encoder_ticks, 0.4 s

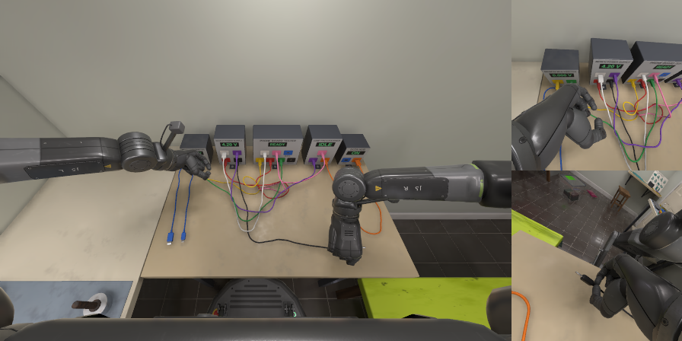R joints 88 53 -118 122 -78 82 72, 229 -252 829, 4 -14 -99, -99 9 -5, 0, tips 17 38 107, 19 52 108, 6 45 64, -10 43 57, -22 42 52. L joints 104 58 -124 117 -111 31 -82, 442 147 913, -16 -66 -74, -92 -16 34, 8, tips 18 -30 107, 18 -64 108, 7 -43 74, -10 -40 66, -21 -39 59. Torso joints 300. Base. Head 0 50. Camera 85 0 1384, 61 0 -79, 0 -100 0
3050,2655,711,3433,1166,2980,2867,0,17,38,107,19,52,108,6,45,64,-10,43,57,-22,42,52,3230,2706,642,3375,788,2397,1115,8,18,-30,107,18,-64,108,7,-43,74,-10,-40,66,-21,-39,59,300,0,0,2048,2049,2617

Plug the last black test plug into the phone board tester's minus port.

3086,2598,716,3415,1187,3027,2797,0,20,53,98,22,38,98,6,45,64,-10,43,57,-22,42,52,3229,2706,642,3375,787,2397,1115,8,17,-30,106,17,-64,108,7,-43,73,-10,-40,66,-21,-39,59,301,0,0,2048,2049,2617
